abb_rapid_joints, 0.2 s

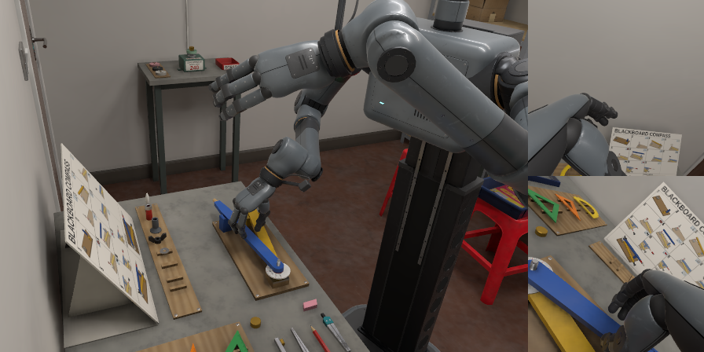R joints -12 40 -38 123 -12 -69 60, 421 -208 80, 0 -6 -100, 99 -15 1, 29, tips 17 23 124, 25 69 125, 6 69 125, -14 43 56. L joints 63 46 -24 86 -97 67 -129, 612 1 558, -10 -76 -64, -99 12 2, 96, tips 17 13 122, 29 -106 124, 6 -107 125, -18 -107 121. Torso joints 753. Camera 1057 527 791, -59 -64 -49, -76 65 6
T_ROB_R: MoveAbsJ [-12.1,40.3,-38.3,123.4,-11.6,-68.7,59.8], vmax, fine, tool0;
T_ROB_R: g_MoveTo 28.8;
T_ROB_R: Set_thumb [16.8,23.4,123.8];
T_ROB_R: Set_index [25.5,68.6,125.2];
T_ROB_R: Set_middle [5.6,68.8,124.8];
T_ROB_R: Set_ring [-13.6,42.8,56.5];
T_ROB_L: MoveAbsJ [62.6,45.6,-23.7,86.0,-96.8,67.3,-128.7], vmax, fine, tool0;
T_ROB_L: g_MoveTo 96.0;
T_ROB_L: Set_thumb [16.8,12.6,122.0];
T_ROB_L: Set_index [29.1,-105.9,123.5];
T_ROB_L: Set_middle [5.6,-106.9,124.6];
T_ROB_L: Set_ring [-18.0,-107.0,121.0];
Set_torso [753.4];

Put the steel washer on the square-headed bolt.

T_ROB_R: MoveAbsJ [-11.9,40.5,-37.9,125.0,-10.9,-70.5,59.0], vmax, fine, tool0;
T_ROB_R: g_MoveTo 34.8;
T_ROB_R: Set_thumb [16.8,21.3,123.8];
T_ROB_R: Set_index [26.4,72.6,125.2];
T_ROB_R: Set_middle [5.6,71.8,124.8];
T_ROB_R: Set_ring [-13.5,40.2,63.2];
